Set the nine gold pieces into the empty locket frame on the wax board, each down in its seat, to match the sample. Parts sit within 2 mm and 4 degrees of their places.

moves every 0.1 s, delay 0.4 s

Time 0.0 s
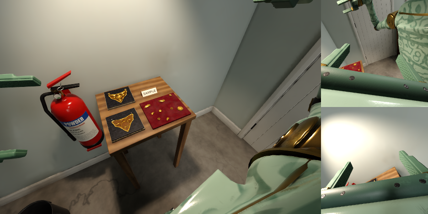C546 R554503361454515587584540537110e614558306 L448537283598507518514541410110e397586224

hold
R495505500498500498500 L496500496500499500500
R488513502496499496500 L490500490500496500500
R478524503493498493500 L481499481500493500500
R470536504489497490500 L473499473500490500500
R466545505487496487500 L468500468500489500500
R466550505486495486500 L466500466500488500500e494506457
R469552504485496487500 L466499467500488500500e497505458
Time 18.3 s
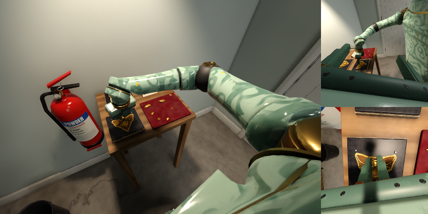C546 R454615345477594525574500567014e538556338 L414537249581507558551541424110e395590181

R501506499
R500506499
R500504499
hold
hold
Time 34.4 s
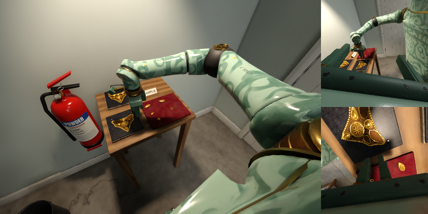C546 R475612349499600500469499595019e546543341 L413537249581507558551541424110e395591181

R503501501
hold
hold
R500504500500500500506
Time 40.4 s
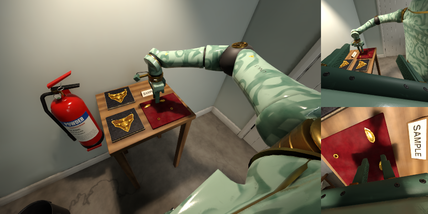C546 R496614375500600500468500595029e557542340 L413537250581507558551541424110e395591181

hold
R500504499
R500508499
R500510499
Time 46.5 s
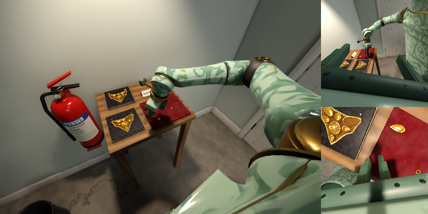C546 R491613347473595513544500590018e575551336 L413537249581507558551541424110e395591181

hold
hold
R500504500500499500508
R500509500
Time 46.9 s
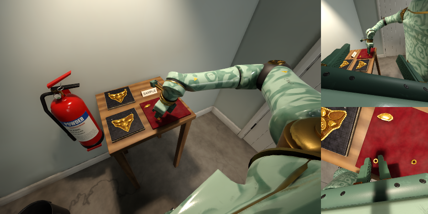C546 R496615348471594518551500586018e584551333 L413537249581507558551541424110e395590181

R500511500500500500500
R500511500
R500509500
R501506500
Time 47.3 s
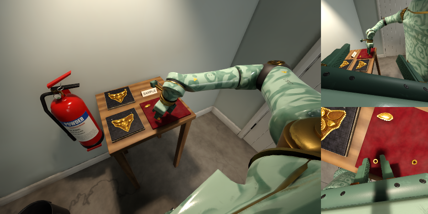C546 R496616348470594517551500586026e584552333 L413537249581507558551541424110e395590181

hold
R500500500
hold
hold
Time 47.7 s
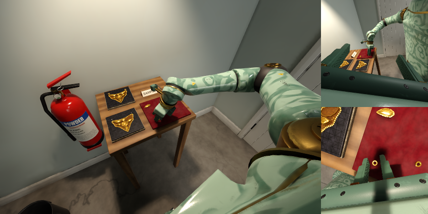C546 R496620348470594517551500586026e583554332 L413537249581507558551541424110e395590181

R500500499500500500483
hold
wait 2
R501498500500500500496
R501493500
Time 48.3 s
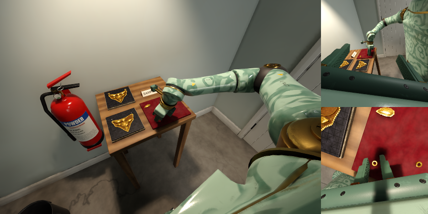C546 R496621348470594517551500586012e583554332 L413537249581507558551541424110e395590181

R499487500
R492484499500499500500
R482484498500497500500
R469485498500496500500
R459488498500495500500
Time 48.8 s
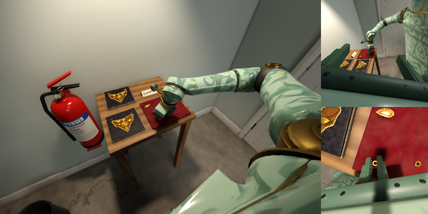C546 R496619348470594517551500586012e584554332 L413537249581507558551541424110e395590181

R453491497500495500500
R452494497500495500500
R452497497500495500500
R453499497501495501500
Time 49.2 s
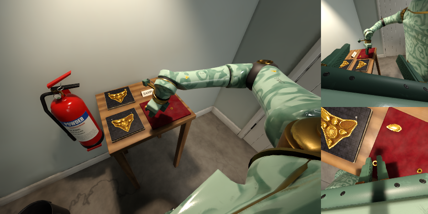C546 R487613347470594516547500588012e577552335 L413537249581507558551541424110e395590181

R453501497501495501500
R453503497501494501500
R455505497500495501500
R461506498500496501500
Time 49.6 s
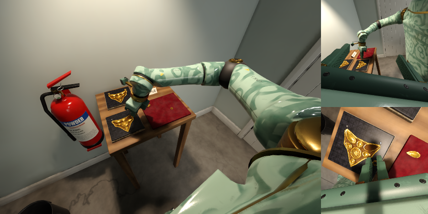C546 R466611346469594513540500592012e558553339 L413537249581507558551541424110e395590181

R471507498501497501500
R481507499501498501500
R491505499
R497501500500499500500
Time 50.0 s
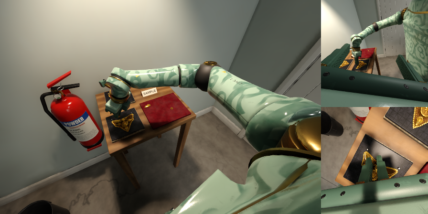C546 R447612345468594511533501594012e539555338 L413537249581507558551541424110e395590181

hold
R501499500
R501501499
R501504499
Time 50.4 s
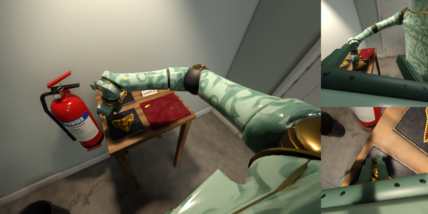C546 R439615344467594510530500595012e530557336 L413537249581507558551541424110e395590181

R501507499
R500508499
R500506500
R501503500
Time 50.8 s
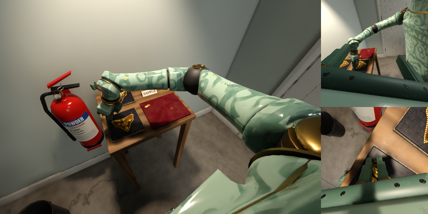C546 R439615344467594510530500595012e529557335 L413537249581507558551541424110e395590181

hold
hold
R501500500500500500517
hold
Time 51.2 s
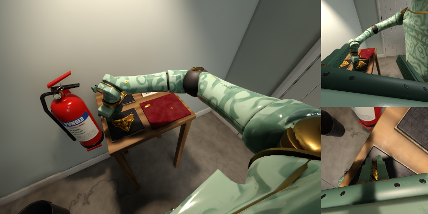C546 R439618344467594510530500595012e529558335 L413537249581507558551541424110e395590181

hold
R500499499
R500496499
R500490499
R505486502500497499500
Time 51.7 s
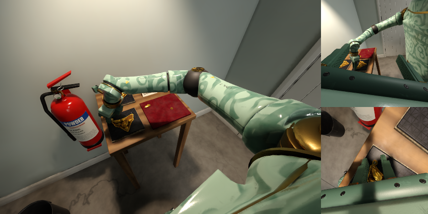C546 R440618344467594510530500595029e530559335 L413537249581507558551541424110e395590181

R513487507499492497500
R523490513498486494500
R533493518498481491500
R539495521499478490500
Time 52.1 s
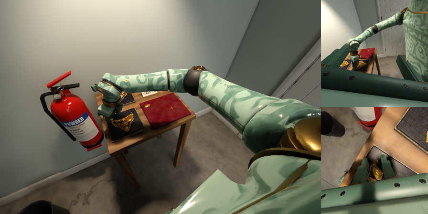C546 R440616344467594510529500596029e530558335 L413537249581507558551541424110e395590181

R541498523500477490500
R543500524501476490500
R541502523501477490500
R539503523502478491500
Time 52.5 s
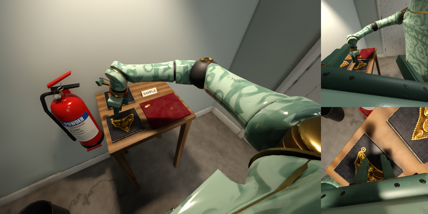C546 R450612350475597502508500600029e534552338 L413537249581507558551541424110e395590181

R537505522503479491500
R531506518503482492500
R522507513502487494500
R512505508502492497500
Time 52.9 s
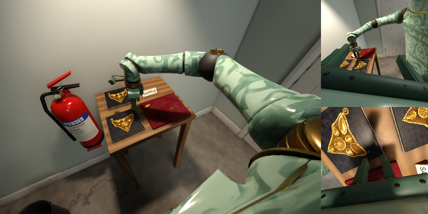C546 R468612361489599497474500596029e541547340 L413537249581507558551541424110e395590181

R505502503
hold
hold
R500504499
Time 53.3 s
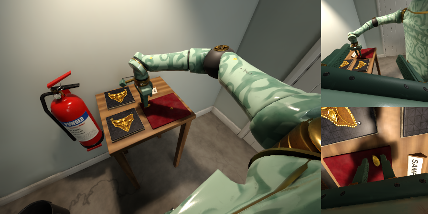C546 R479615368499600499452500588029e545544340 L413537249581507558551541424110e395590181

R500509499
R500511499
R500510500
R500508500
R501506500
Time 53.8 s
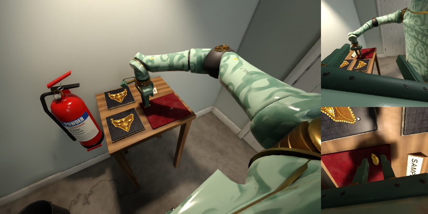C546 R480616368500600500451500587029e545544340 L413537249581507558551541424110e395590181

hold
hold
R500499499
hold
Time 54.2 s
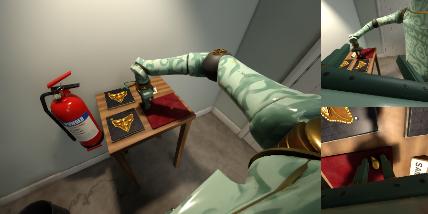C546 R480621368500600500451500587029e544547340 L413537249581507558551541424110e395590181

R500499500500500500482
hold
hold
R500500499
R500499499
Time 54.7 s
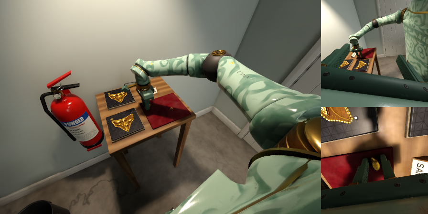C546 R480621368500600500451500587029e544547340 L413537249581507558551541424110e395590181

R500493499500500500495
R500488500500502500500
R500487499500510500500
R499490498500520500500
R496490495500532500500
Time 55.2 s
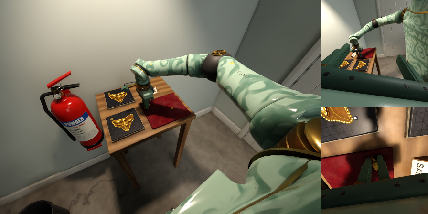C546 R480621368500600500451500587015e544547340 L413537249581507558551541424110e395590181

R494490493500540500500
R492491491500542499500
R491493490500543500500
R491496489500543500500
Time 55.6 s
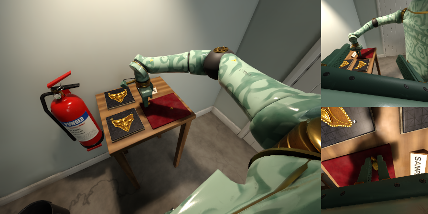C546 R480617368500600500464500593015e545545340 L413537249581507558551541424110e395590181

R490496488500544500500
R490497489500544500500
R490498489500544500500
R490500489500543500500
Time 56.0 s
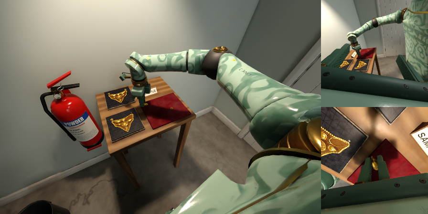C546 R477613364500600500523500597015e544545340 L413537249581507558551541424110e395590181

R490500489500543500500
R490500488500544500500
R490502488500544500500
R490503489500544500500
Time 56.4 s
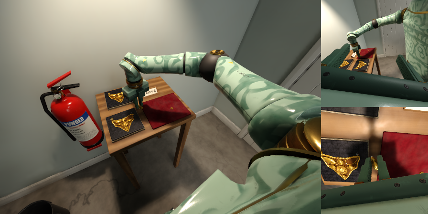C546 R472612359500600500578500563015e541548340 L413537249581507558551541424110e395590181

R490503490500543500500
R491505490500541500500
R493506492500536500500
R495505494500528500500
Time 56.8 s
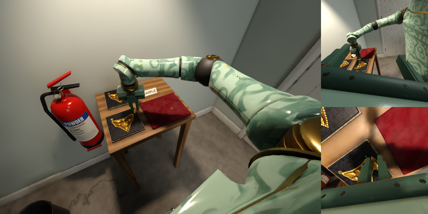C546 R468613355500600500600500504015e538551339 L413537249581507558551541424110e395590181

R497504496500520500500
R499502498500511500500
R500500499
hold
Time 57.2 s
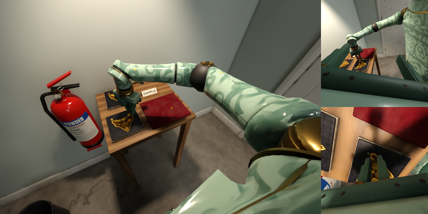C546 R464615351500600500585500447015e535556337 L413537249581507558551541424110e395590181

hold
R500503500
R500506500500501500500
R500507499
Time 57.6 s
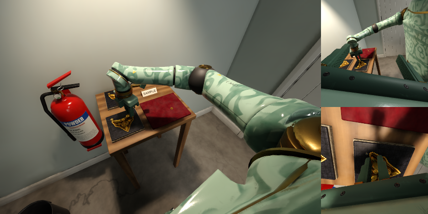C546 R463616350500600500574500432015e534557337 L413537249581507558551541424110e395590181

R500505499
hold
hold
hold
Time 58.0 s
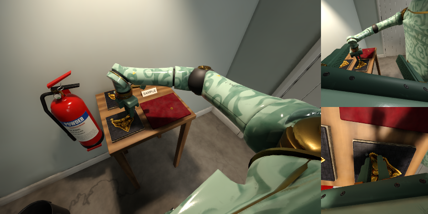C546 R463618350500600500573500432015e534558336 L413537249581507558551541424110e395590181

R501500500500500500510
R501500500500500500503
R500496500
R500490500
R506486501501498499500
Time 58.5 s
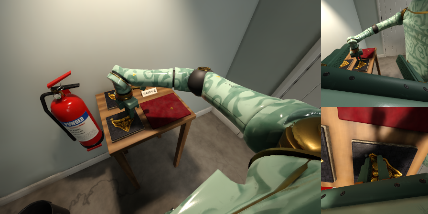C546 R463619350500600500573500432015e534559336 L413537249581507558551541424110e395590181

R517486504502495498500
R531488509504491496500
R544490513506487495500
R552493516508485494500
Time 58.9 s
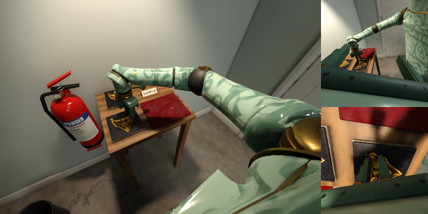C546 R463617350500600500573500432018e534558336 L413537249581507558551541424110e395590181

R553496517508485495500
R553499517509485495500
R554501517509485495500
R552503516509485496500
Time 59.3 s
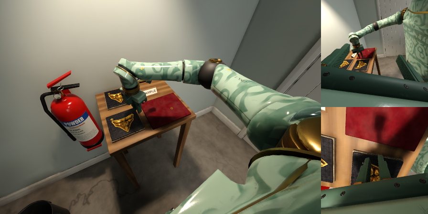C546 R475612353504600507581500442018e544553339 L413537249581507558551541424110e395590181

R547505514508486497500
R539507512507489497500
R527507509505492498500
R515505505503495499500
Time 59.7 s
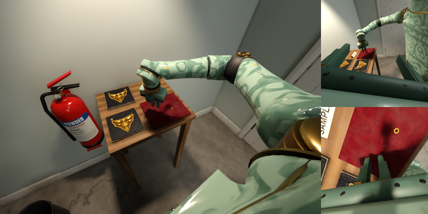C546 R497611361508597521592501461018e564548339 L413537249581507558551541424110e395591181

hold
R502500500
R500500500
hold
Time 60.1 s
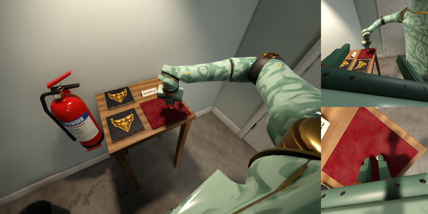C546 R514614366507594532597500477018e579548335 L413537249581507558551541424110e395591181

R500502500500500500508
R500506500
R500510500
R500511500
R500509499
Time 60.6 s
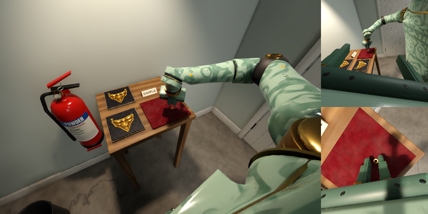C546 R515615366507594533598500479018e581548334 L413537249581507558551541424110e395590181

R500507499
R501505500
R501502500
hold
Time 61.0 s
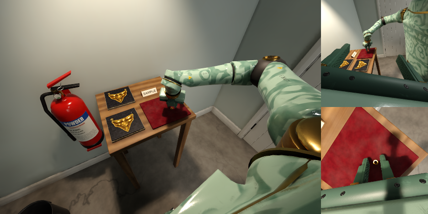C546 R515618367507594533598500479026e580549334 L413537249581507558551541424110e395590181

hold
R500499500500500500483
hold
hold
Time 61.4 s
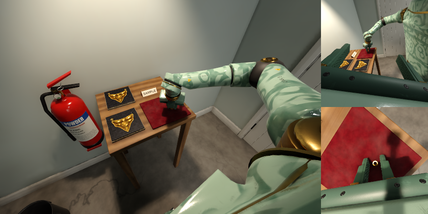C546 R515621367507594533598500479026e580550334 L413537249581507558551541424110e395590181

hold
R500496499
R500490499501500500497
R495485499501499500504
R486483497500496500500
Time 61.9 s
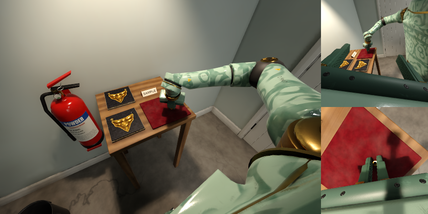C546 R515621367507594533598500479012e580550334 L413537249581507558551541424110e395590181

R472483495499493500500
R458486492500490500500
R449490491500488500500
R446494490500488500500
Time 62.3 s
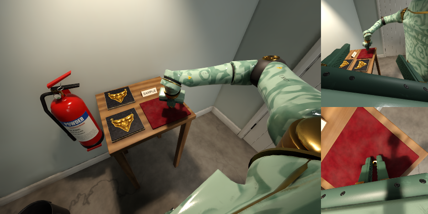C546 R514616366507594534598500480012e580549335 L413537249581507558551541424110e395591181

R446497491500488500500
R445500490501487501500
R448503490501488501500
R452506491500489501500
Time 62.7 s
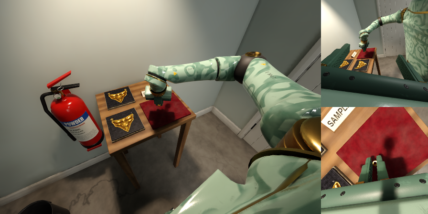C546 R496611363502594534600500495012e568548338 L413537249581507558551541424110e395590181

R461508492500491501500
R472509495500493501500
R484506497500496501500
R494503499500498500500
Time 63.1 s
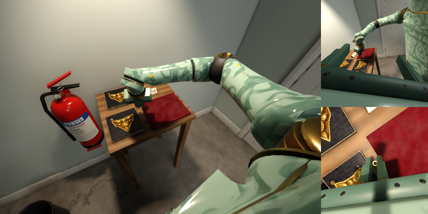C546 R473612359496594534599499513012e549549340 L413537249581507558551541424110e395590181

hold
R501500500
hold
R500501499
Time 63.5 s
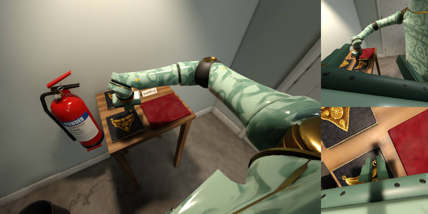C546 R462615357493594533598500521012e538552338 L413537249581507558551541424110e395590181

R501505499
R501507499
R501507499
R500504500
hold
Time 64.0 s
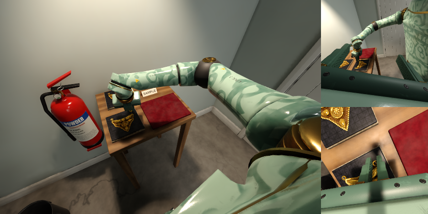C546 R462616357493594533598500522012e538552338 L413537249581507558551541424110e395590181

hold
hold
R500500499500500500518
hold
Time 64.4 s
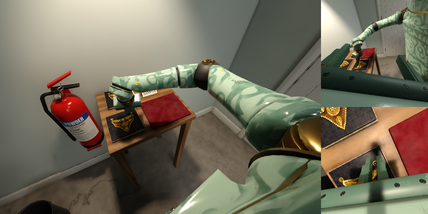C546 R462618357493594533598500522012e538554338 L413537249581507558551541424110e395590181

hold
hold
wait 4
R501496500
R501490500
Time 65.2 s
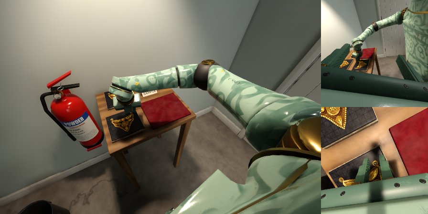C546 R462618357493594533598500522030e537554338 L413537249581507558551541424110e395590181

R500482498
R500475496500499500500
R502471486500497500500
R503469473500496500500
R503476462500496500500
